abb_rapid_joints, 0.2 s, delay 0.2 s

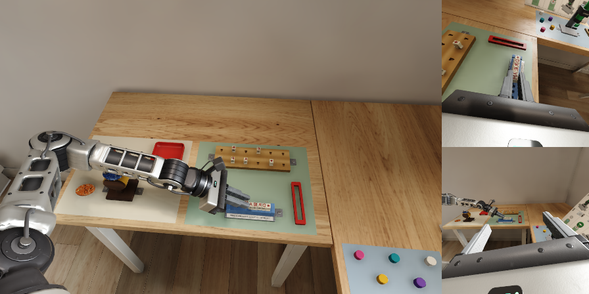R joints 5 25 54 141 -68 90 -29, 300 -252 289, 59 80 -7, 80 -57 18, 110. L joints 43 71 -63 118 -120 25 12, 483 204 56, 65 -53 -55, -63 -77 0, 12. Torso joints 323. Camera 259 -53 715, 33 53 -78, 83 -55 -3
T_ROB_R: MoveAbsJ [4.6,25.5,54.1,140.7,-68.0,89.8,-28.7], vmax, fine, tool0;
T_ROB_R: g_MoveTo 110.0;
T_ROB_L: MoveAbsJ [43.3,71.5,-62.5,117.7,-120.4,25.0,11.9], vmax, fine, tool0;
T_ROB_L: g_MoveTo 11.8;
Set_torso [323.4];

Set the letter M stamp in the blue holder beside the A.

T_ROB_R: MoveAbsJ [4.7,25.5,54.1,140.7,-68.0,89.8,-28.7], vmax, fine, tool0;
T_ROB_L: MoveAbsJ [42.3,71.0,-62.7,117.0,-121.4,24.2,12.1], vmax, fine, tool0;
T_ROB_L: g_MoveTo 0.0;
